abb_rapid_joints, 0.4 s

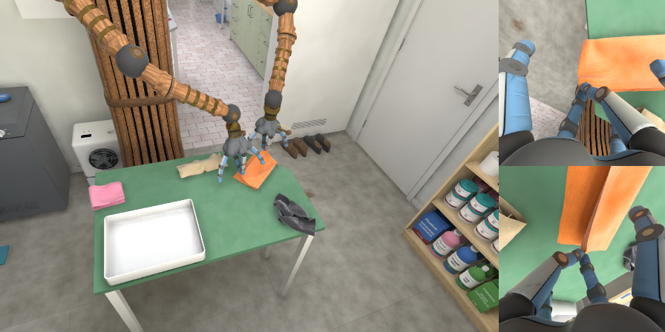R joints -33 55 -96 43 45 -53 87, 530 381 906, 32 13 -94, 93 15 34, 0, tips 0 -9 181, 115 0 177, 0 5 182, -115 0 177. L joints 85 75 -142 96 60 -43 -156, 392 556 905, 0 0 -100, 99 -13 0, 0, tips 0 9 182, 115 0 177, -6 -4 181, -123 0 175. Torso joints 675. Base. Camera 1378 15 1860, -64 30 -70, 34 94 9
T_ROB_R: MoveAbsJ [-33.4,54.5,-96.2,42.5,45.3,-52.7,86.5], vmax, fine, tool0;
T_ROB_R: g_MoveTo 0.0;
T_ROB_R: Set_thumb [0.0,-8.7,181.2];
T_ROB_R: Set_index [115.4,0.0,177.0];
T_ROB_R: Set_middle [0.0,5.3,181.6];
T_ROB_R: Set_ring [-115.2,0.1,177.1];
T_ROB_L: MoveAbsJ [85.3,75.2,-142.0,96.3,60.2,-42.9,-156.1], vmax, fine, tool0;
T_ROB_L: g_MoveTo 0.0;
T_ROB_L: Set_thumb [0.0,9.4,182.2];
T_ROB_L: Set_index [115.4,0.2,176.9];
T_ROB_L: Set_middle [-6.0,-3.8,180.8];
T_ROB_L: Set_ring [-122.6,0.1,175.0];
Set_torso [674.5];
Set_base [0.0,0.0,0.0];

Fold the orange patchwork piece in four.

T_ROB_R: MoveAbsJ [-36.0,53.3,-95.7,39.5,45.8,-53.8,86.2], vmax, fine, tool0;
T_ROB_R: Set_thumb [0.0,12.4,168.4];
T_ROB_R: Set_index [115.4,0.0,176.9];
T_ROB_R: Set_middle [0.1,-22.7,164.7];
T_ROB_R: Set_ring [-115.9,0.1,176.9];
T_ROB_L: MoveAbsJ [85.8,73.2,-143.7,95.9,57.0,-42.2,-155.1], vmax, fine, tool0;
T_ROB_L: Set_thumb [0.0,-13.5,168.8];
T_ROB_L: Set_index [115.5,0.2,176.9];
T_ROB_L: Set_middle [-0.2,22.6,164.3];
T_ROB_L: Set_ring [-128.7,0.1,170.6];
